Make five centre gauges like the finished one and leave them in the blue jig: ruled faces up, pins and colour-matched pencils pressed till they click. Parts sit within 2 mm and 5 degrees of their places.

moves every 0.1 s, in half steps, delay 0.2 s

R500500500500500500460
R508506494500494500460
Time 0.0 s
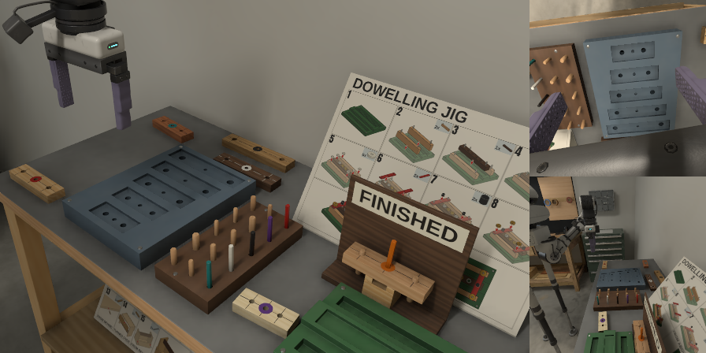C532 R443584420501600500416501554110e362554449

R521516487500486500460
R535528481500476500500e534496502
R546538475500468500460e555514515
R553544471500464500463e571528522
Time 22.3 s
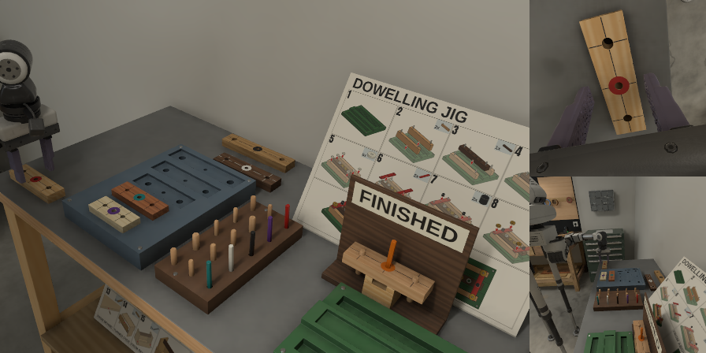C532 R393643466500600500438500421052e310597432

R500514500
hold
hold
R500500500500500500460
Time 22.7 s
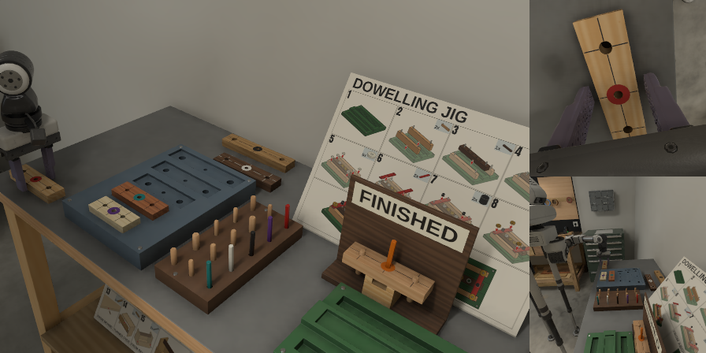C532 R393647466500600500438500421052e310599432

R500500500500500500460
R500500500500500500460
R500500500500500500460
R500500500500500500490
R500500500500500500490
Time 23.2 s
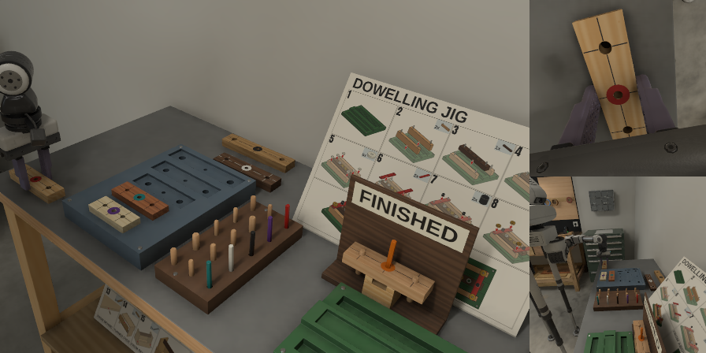C532 R393647466500600500438500421036e310599431

R500500500500500500490
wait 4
R503474500
R507448499
R527432495e517424517
R551434491499500501500e537414536
R578454487497500503500e559434560
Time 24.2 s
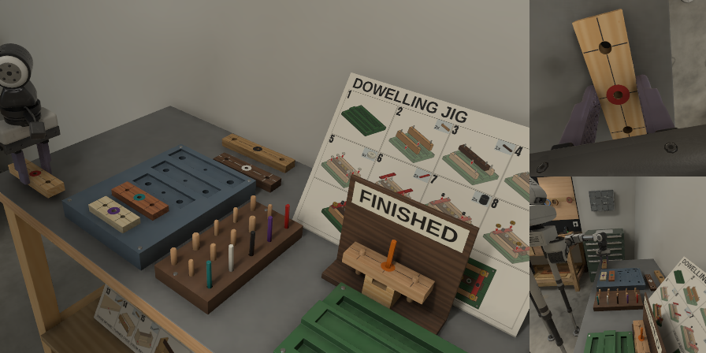C532 R394640465500600500438500421036e312591433

R597480483497500503500
R604494482497500503500
R606498481497502503500
R606498481499502504500
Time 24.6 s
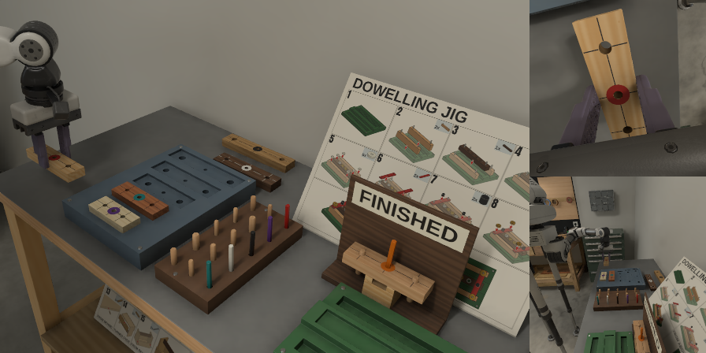C532 R411632463498600498439497421036e327580448

R606498481
R607498479499500501500
R606498481497500503500
R603500483497502503500
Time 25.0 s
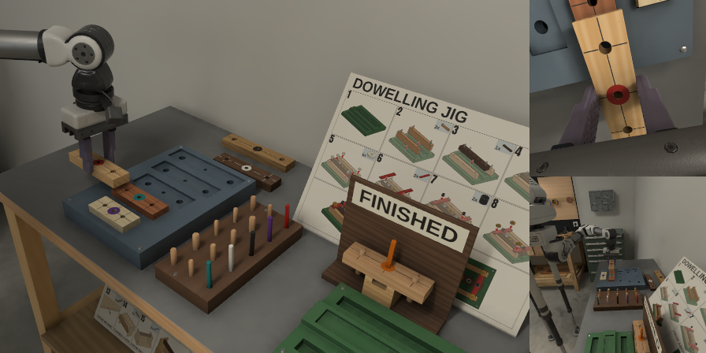C532 R434631458495600497438495422036e349576461

R597504483497502503500
R576514485
R552524490
R527522495
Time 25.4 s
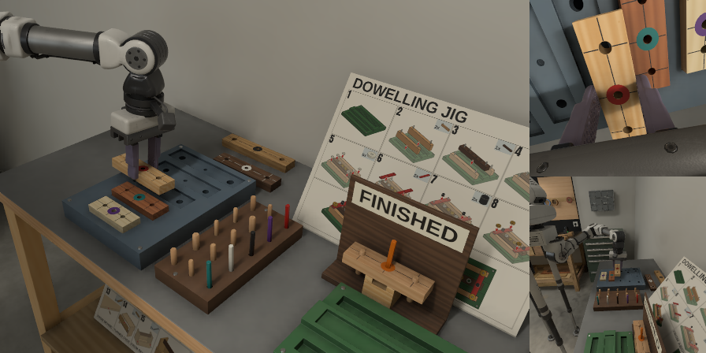C532 R455632455492600495438491422036e371574467

hold
R500502500
hold
hold
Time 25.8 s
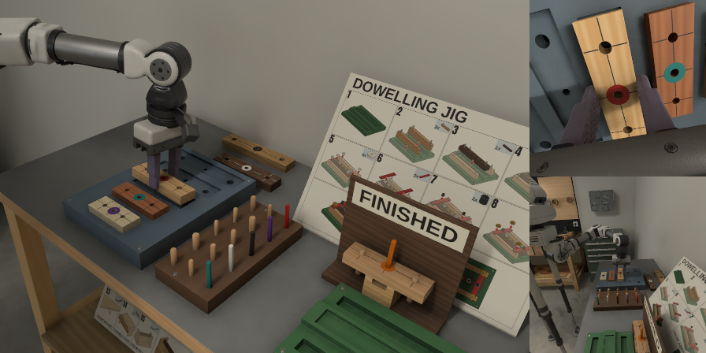C532 R460635454493600495438492422036e375576468

R500506500
R500510500
R503508500
hold
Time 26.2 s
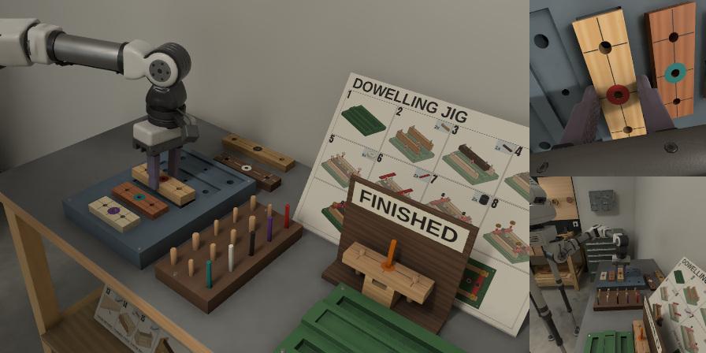C532 R460636454493600495438491422036e375576468

R503504500506500491500
R501508499510500484500
R499510499507500487500
R499508499
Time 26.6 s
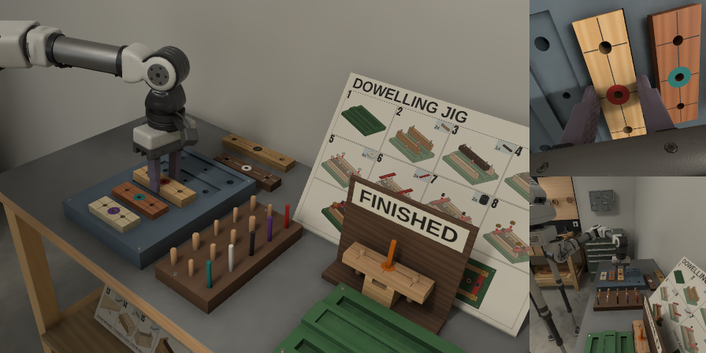C532 R460637454498600499437498422037e372577468

R499506501
hold
hold
R500502500500500500510
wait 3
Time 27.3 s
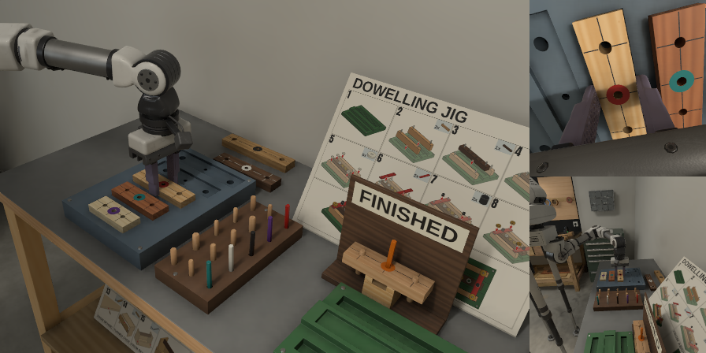C532 R460638454500600500437500422037e371577468

hold
hold
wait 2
R506478506500500500505
R517460514
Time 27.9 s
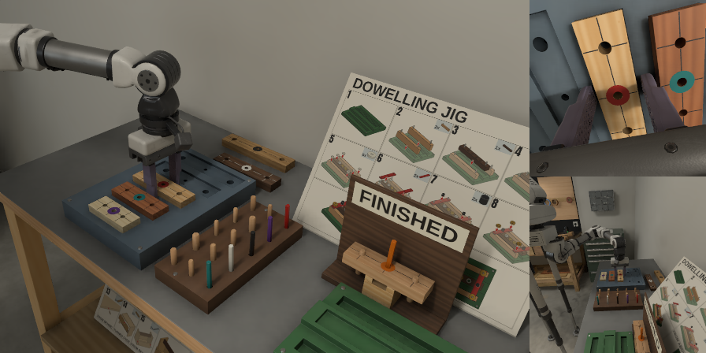C532 R460639454500600500437500422047e371578468

R538466529
R560488545500498500500
R576504557
R584510563
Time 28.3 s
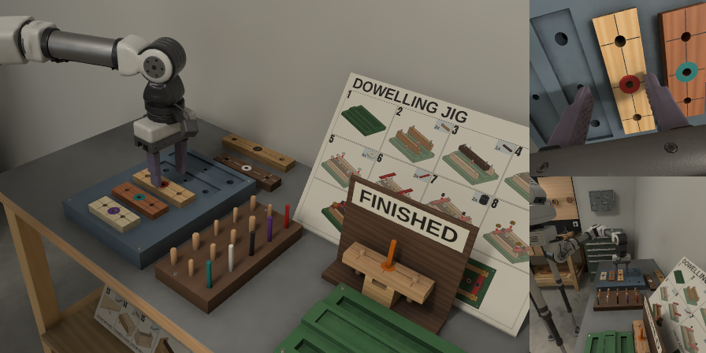C532 R465633458500600500437500422052e377576468

R587512566
R588514567501498501500
R587514566
R583518561
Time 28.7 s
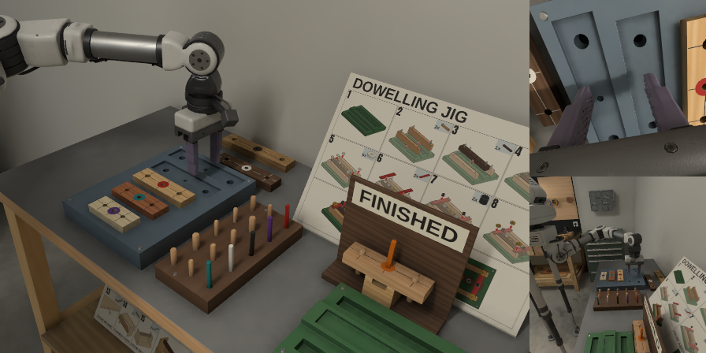C532 R483634471500600499438499422052e395579469

R564524549
R544530535
R523522520
R510512507
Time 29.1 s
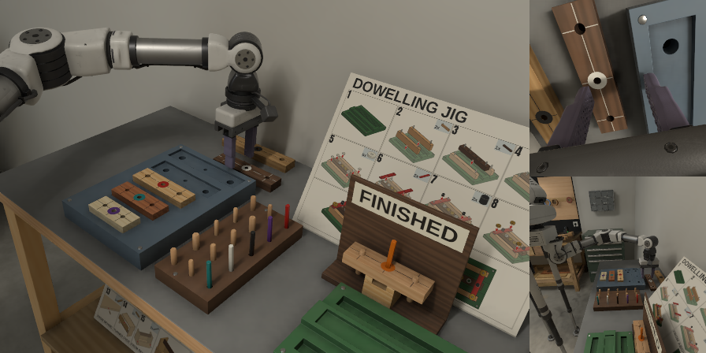C532 R498638483499600500438499421052e410583467

hold
hold
hold
R499512504499498499500
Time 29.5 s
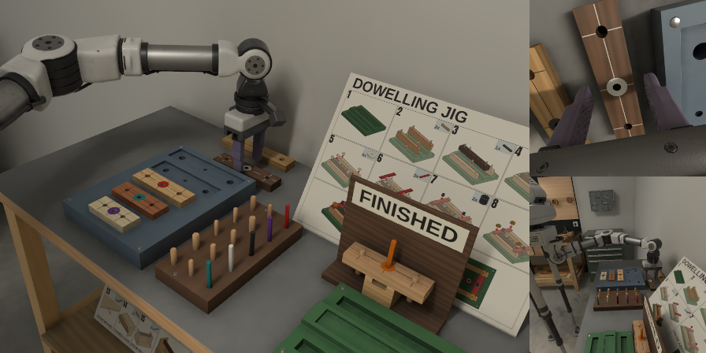C532 R500640484500600500438500421052e412584466

R497524506
R497528506
R499524501
R499514499
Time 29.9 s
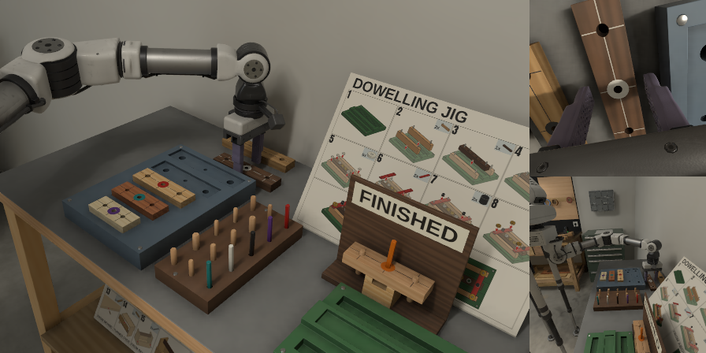C532 R500644485500600500439500421052e411586467

hold
R500500500
R500500500500500500460
R500500500500500500460
R500500500500500500460
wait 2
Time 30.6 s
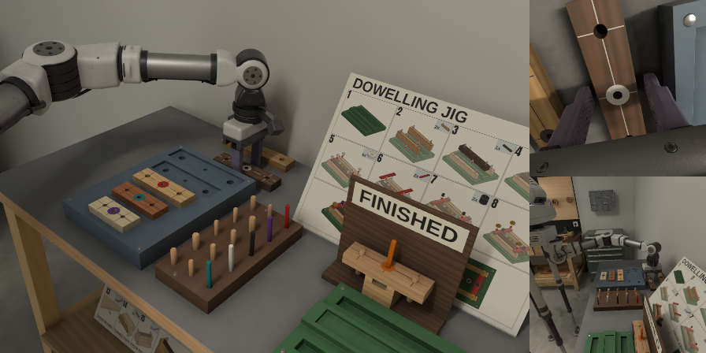C532 R499646485500600500439500421052e411587467

R500500500500500500460
hold
hold
R497474497
R490450493
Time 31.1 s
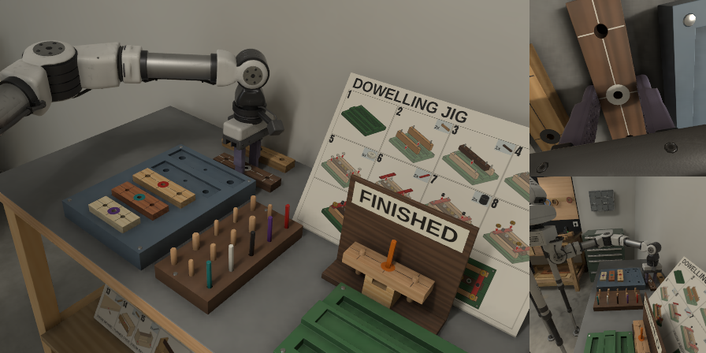C532 R499646485500600500439500421037e411587467

R469438481500500503500
R444446465499502504500
R423462453496502504500
R413478446494502506500
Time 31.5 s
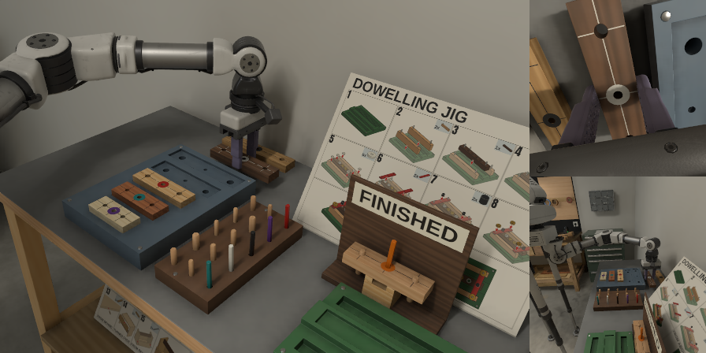C532 R495637482499600500439499421037e405580468

R410490443494502509500
R416496446494502509500
R432506455494500506500
R450514468496500504500
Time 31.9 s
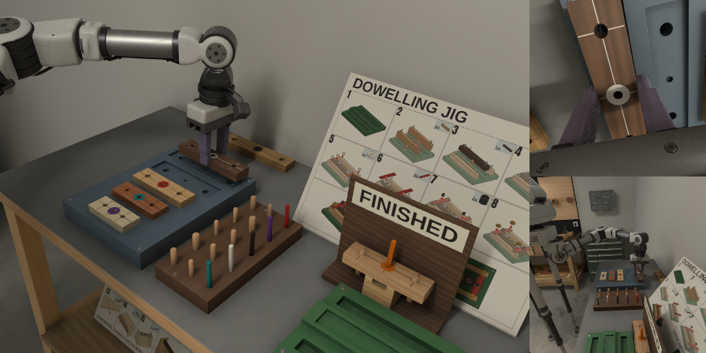C532 R478633471495600497438495422037e389577469

R473516482
hold
hold
hold
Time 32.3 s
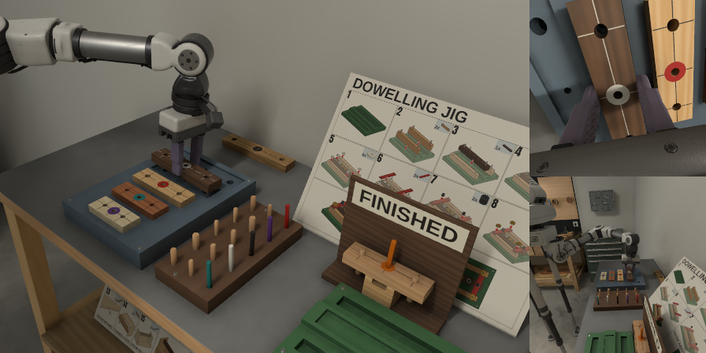C532 R469635465493600495438491422037e383577469

R500506500
R501510501
R504508501
R506504500501500499500
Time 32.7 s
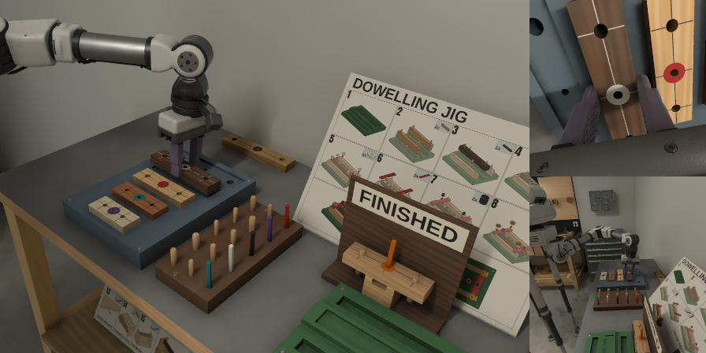C532 R469636465493600495438491422037e383578469

R503504500506500491500
R500508500510500484500
R500510500507500487500
R500510500503500494500
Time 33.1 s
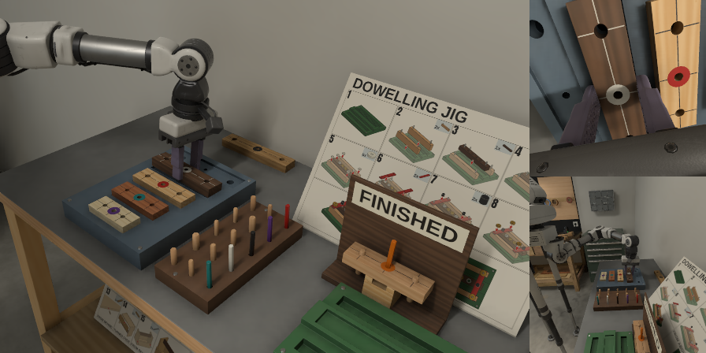C532 R469637465496600497438495422037e380578469

R500506500
hold
hold
R500502500500500500510
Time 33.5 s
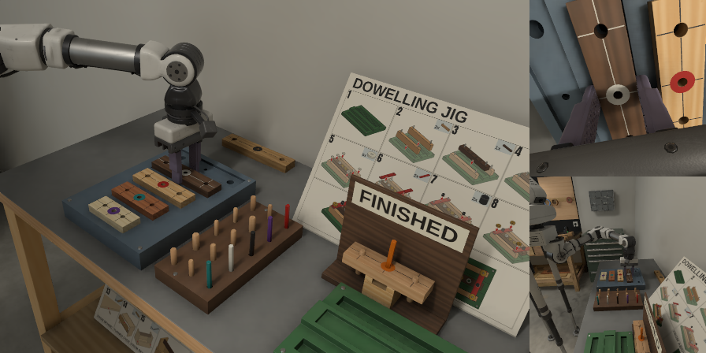C532 R469638465500600499437500422037e379579469

hold
hold
hold
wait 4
R506478506500500500505
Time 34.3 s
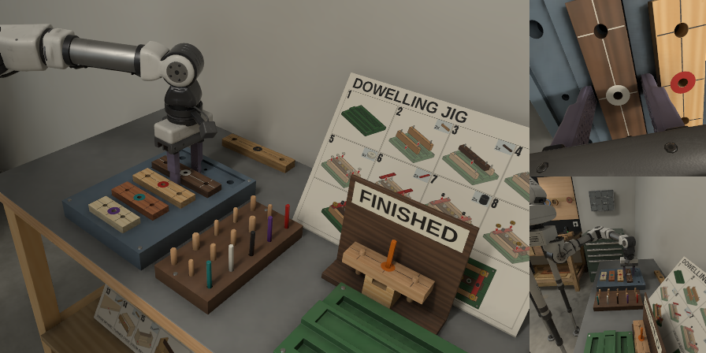C532 R469639465500600500437500422047e379579469

R514458517
R537464539504498499500
R556488560506498497500
R570506577507498496500
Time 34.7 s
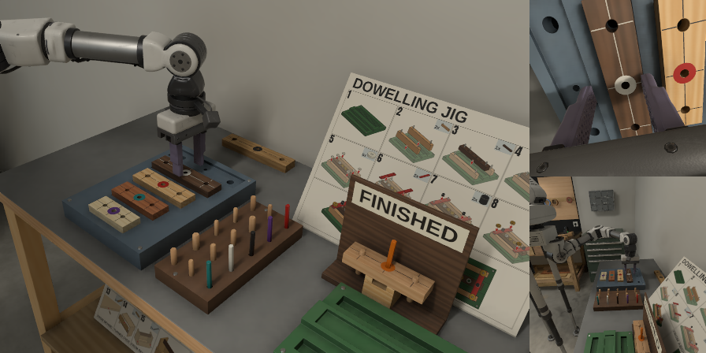C532 R473633469501600501438501422052e382576469

R576514586506500494500
R580514587506500494500
R580516587507498496500
R579516586508498494500
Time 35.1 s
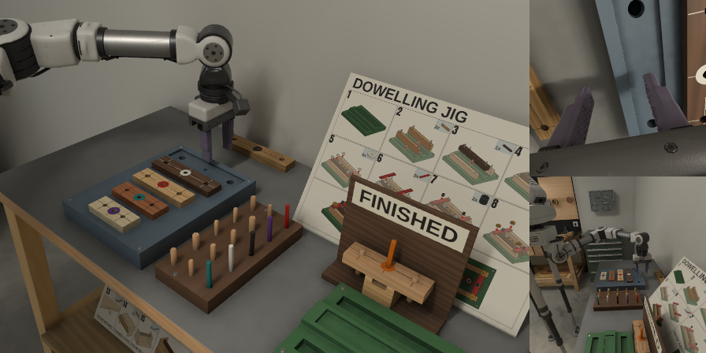C532 R488634486504600504438505421052e397580469

R574518581508498494500
R561524569
R546528550503500497500
R526522528503500497500
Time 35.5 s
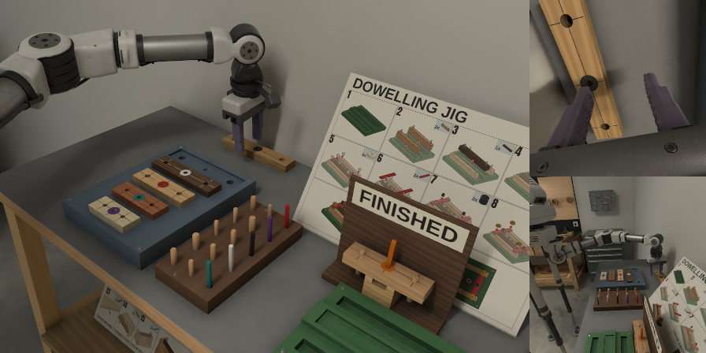C532 R503638502506599508440510421052e415584466

hold
R501504501
hold
hold
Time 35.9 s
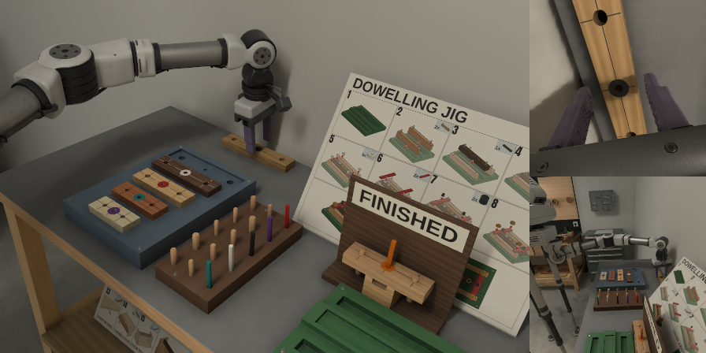C532 R506641506508599509440512421052e419587464

hold
R496508504506500497500
R494516506508500494500
R496524504506500494500
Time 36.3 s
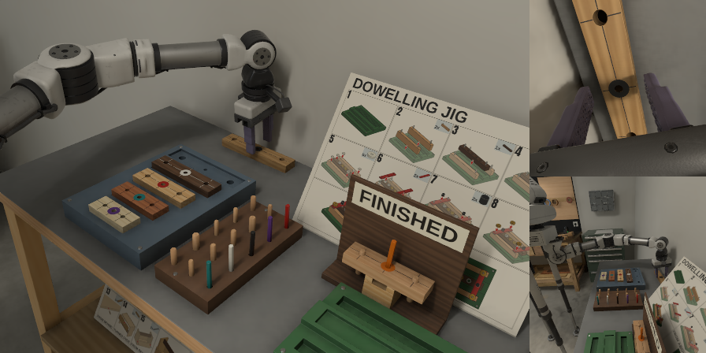C532 R506641506508599511440514421052e418587465

R499524501503500497500
R500516500
hold
hold
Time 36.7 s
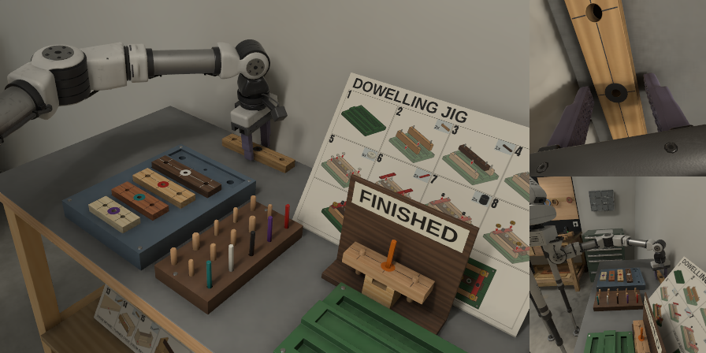C532 R505646507510598514440517422052e415588466

R501500499500500500460
R501500499500500500460
R500500500500500500460
hold
hold
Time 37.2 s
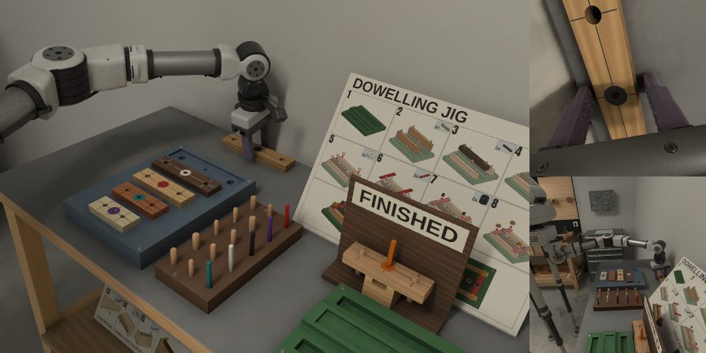C532 R505646507510598514440517422052e415588466

R500500500500500500460
hold
hold
hold
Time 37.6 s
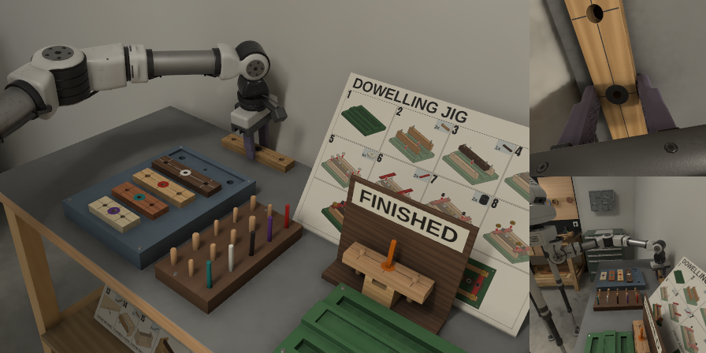C532 R505645507510598514441517422038e415588466

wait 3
R493482490
R479462476
R457452455497500503500
R441456437493502507500
R431464424492502509500
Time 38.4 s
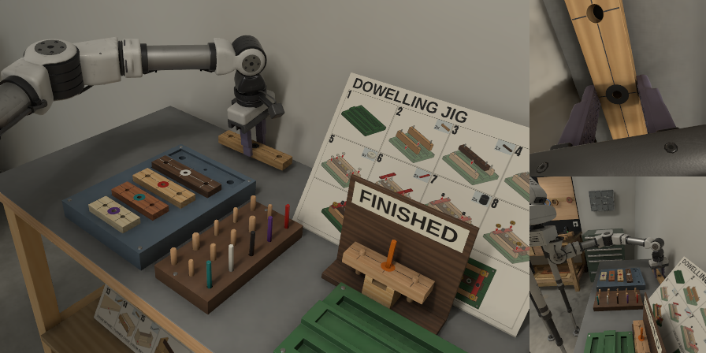C532 R501640502510599514440517421038e409584467

R429466421493502507500
R427468423493502507500
R430476426492504509500
R446498441493502507500
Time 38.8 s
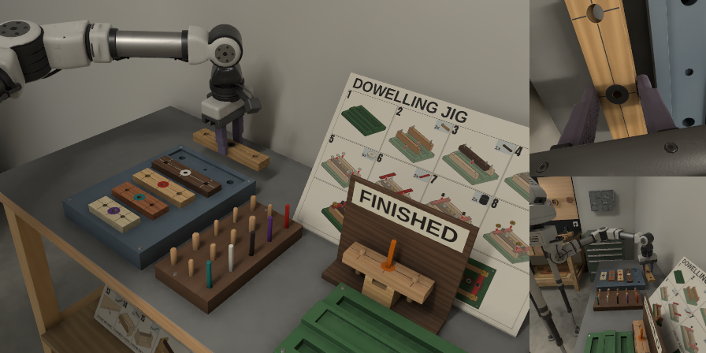C532 R487633486505599509438510422038e394577469

R464516459
R481520479499500501500
R494512492
hold
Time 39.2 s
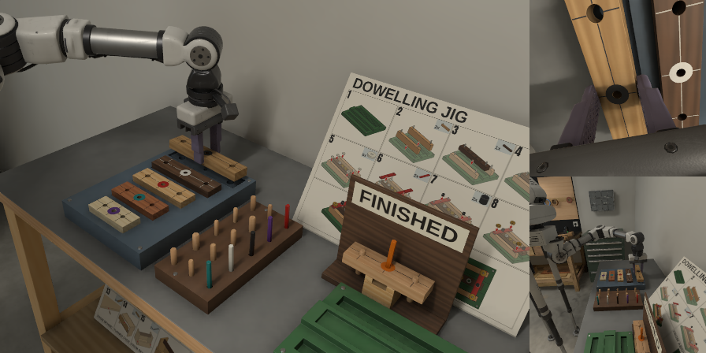C532 R478634477502600506437506422038e387576469

hold
hold
R499504501
R500508503499500501500
R501508501
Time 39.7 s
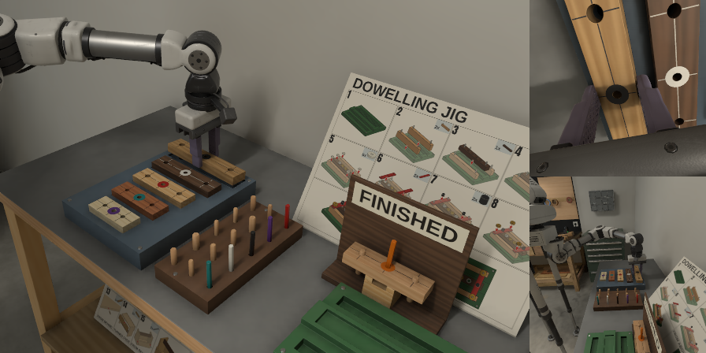C532 R478635476502600506437506422038e387577469

R506504500500500500500
R504504499506500491500
R501508499511500486500
R499510499508500489500
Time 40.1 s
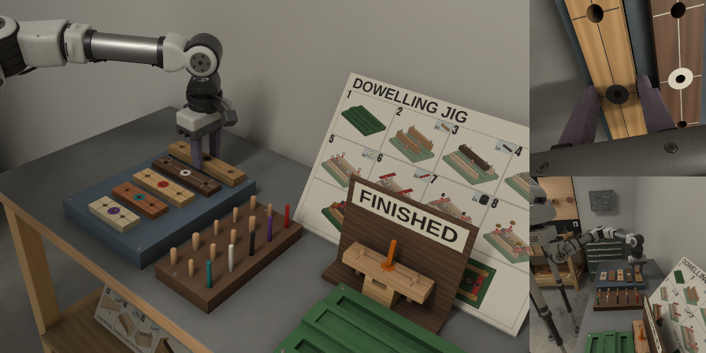C532 R479636477502600506437506422038e386578469

R497508500
hold
R500502500
hold
